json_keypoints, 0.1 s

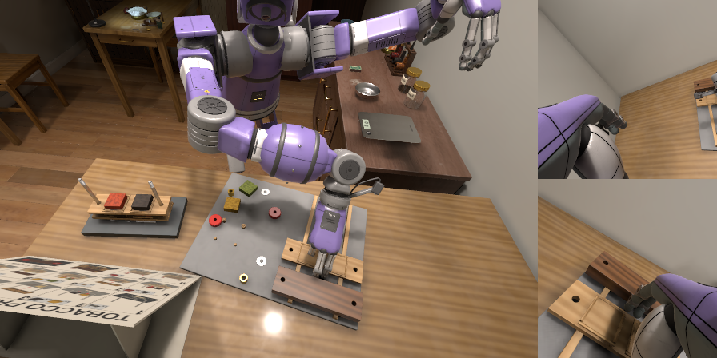R 633 -2 859, 0 1 -100, 82 -57 0, 84, tips 15 -3 124, 24 96 125, 6 96 126, -10 40 66. L 419 300 1215, 0 0 -100, -100 0 0, 96, tips 15 12 123, 21 -106 124, 4 -106 125, -13 -107 122. Base. Camera 837 -228 1438, -61 22 -76, 29 96 4
{"right": {"points": [632.8, -2.7, 978.7, 590.4, 27.8, 858.8, 675.5, -31.8, 858.6], "thumb": [14.6, -2.8, 123.8], "index": [23.9, 96.4, 125.2], "middle": [6.0, 95.8, 125.8], "ring": [-9.9, 40.1, 65.7]}, "left": {"points": [419.1, 299.9, 1334.8, 361.1, 299.9, 1214.8, 477.1, 300.1, 1214.8], "thumb": [15.1, 12.0, 123.1], "index": [21.1, -105.7, 124.2], "middle": [4.0, -106.2, 125.3], "ring": [-12.5, -106.9, 121.5]}, "base": [0.0, 0.0, 0.000]}

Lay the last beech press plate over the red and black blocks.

{"right": {"points": [632.7, -2.6, 972.7, 590.2, 27.9, 852.8, 675.8, -31.9, 852.6], "thumb": [14.6, -3.0, 123.8], "index": [23.8, 96.7, 126.0], "middle": [6.0, 96.0, 125.8], "ring": [-10.5, 40.0, 66.0]}, "left": {"points": [418.9, 300.0, 1334.9, 361.0, 300.0, 1214.9, 477.0, 300.2, 1214.9]}, "base": [-0.2, 0.0, 0.000]}
